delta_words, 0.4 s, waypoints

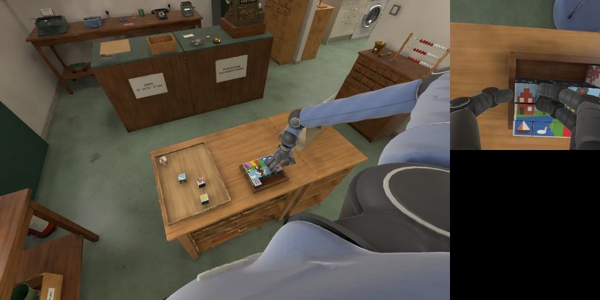R 308 902 611, -1 100 0, -93 -1 -37, 39, tips 0 -32 159, 15 29 159, -15 29 159. Base. Head -28 50. Camera 959, 0 77 64, 100 0 0

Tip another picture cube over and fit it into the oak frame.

R right 0 cw 1 tipright 1 open 10t500498500i500507501m500507501 B500500500 E504500
